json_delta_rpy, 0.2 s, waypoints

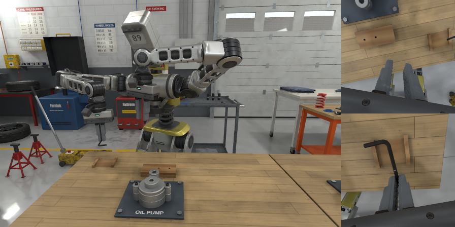R 390 -48 101, 1 4 -100, 56 -83 -3, 5. L 373 158 218, 1 -8 -100, 1 -100 8, 20. Base. Camera 911 562 404, -85 -45 -26, -47 88 -1

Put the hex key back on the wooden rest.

{"right": {"position": {"x": -0.4, "y": 9.6, "z": -12.2}, "rotation": {"roll": -1.0, "pitch": 0.7, "yaw": -22.3}, "grip": 0.00}, "left": {"position": {"x": -2.7, "y": 44.1, "z": -0.7}, "rotation": {"roll": 2.9, "pitch": 0.1, "yaw": -0.2}}}
